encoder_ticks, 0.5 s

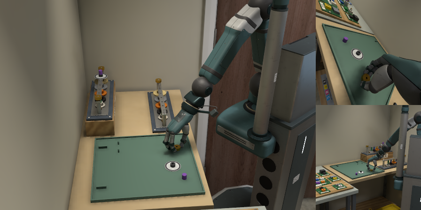R joints -81 6 136 1 0, 113 431 823, 0 0 -100, 16 99 0, 20, tips 16 29 124, 24 64 125, 7 65 125. Torso joints 470. Base. Camera -689 1231 1641, 65 -57 -49, -66 -75 0
1127,2116,3596,2059,2049,20,16,29,124,24,64,125,7,65,125,470,0,0,2048

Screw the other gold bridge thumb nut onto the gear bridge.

1160,2054,3590,2126,2049,6,16,37,122,24,62,125,6,61,124,470,0,0,2048
